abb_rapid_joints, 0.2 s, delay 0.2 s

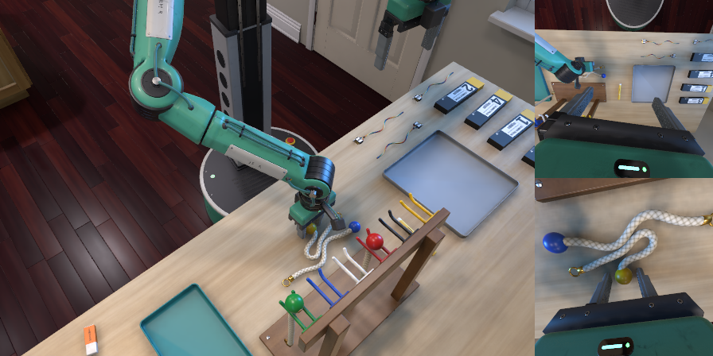R joints 58 31 -89 72 67 -67 -145, 622 -215 855, 0 0 -100, 19 -98 0, 46. L joints 99 17 -90 90 -81 92 -106, 583 -5 1275, 0 0 -100, 0 100 0, 110. Torso joints 846. Camera 1029 -574 1764, -52 31 -80, 51 86 -1
T_ROB_R: MoveAbsJ [57.8,31.5,-89.3,72.5,67.2,-66.8,-145.1], vmax, fine, tool0;
T_ROB_R: g_MoveTo 45.8;
T_ROB_L: MoveAbsJ [99.3,16.6,-90.5,90.2,-81.2,92.1,-106.2], vmax, fine, tool0;
T_ROB_L: g_MoveTo 110.0;
Set_torso [846.3];

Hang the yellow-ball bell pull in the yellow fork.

T_ROB_R: MoveAbsJ [57.8,31.5,-89.3,72.4,67.3,-66.8,-145.2], vmax, fine, tool0;
T_ROB_R: g_MoveTo 5.8;
